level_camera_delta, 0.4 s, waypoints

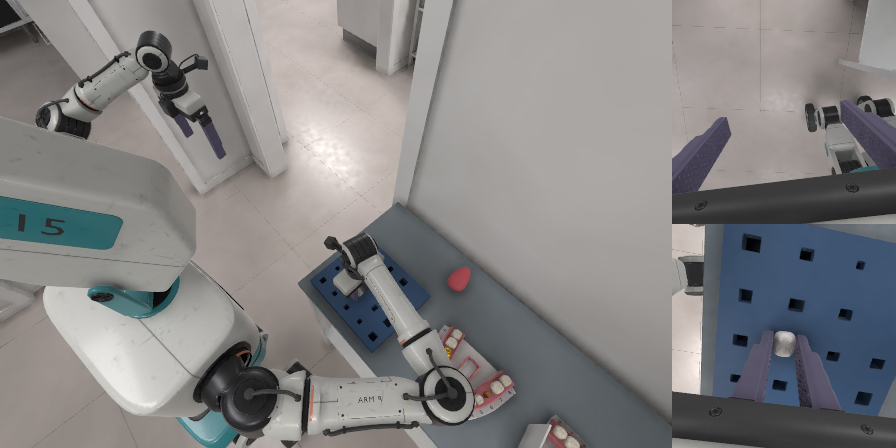R 14 885 311, -1 100 1, 74 0 68, 25. L -397 641 656, 0 100 0, 79 0 -62, 128. Base. Camera 1786, -5 86 51, 100 5 0

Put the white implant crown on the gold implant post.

R528452476500531500495 L500500500 B500500500
